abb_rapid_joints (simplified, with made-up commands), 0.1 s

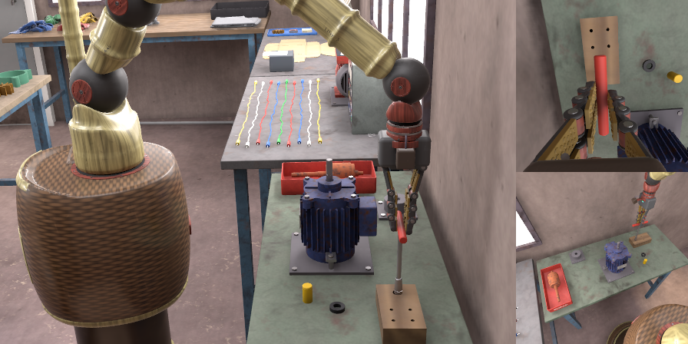R joints 35 33 25 70 0 52 71, 593 -397 204, 0 0 -100, -96 28 0, 13. Torso joints 258. Base. Camera 153 -1464 796, 14 91 -39, 98 -18 -5
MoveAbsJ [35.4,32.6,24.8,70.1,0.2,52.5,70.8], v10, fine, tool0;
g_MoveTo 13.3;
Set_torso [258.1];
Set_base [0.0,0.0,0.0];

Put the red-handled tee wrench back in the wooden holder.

MoveAbsJ [35.3,32.4,24.9,70.4,0.2,52.3,67.7], v20, fine, tool0;
g_MoveTo 0.0;
Set_base [0.2,0.0,0.0];
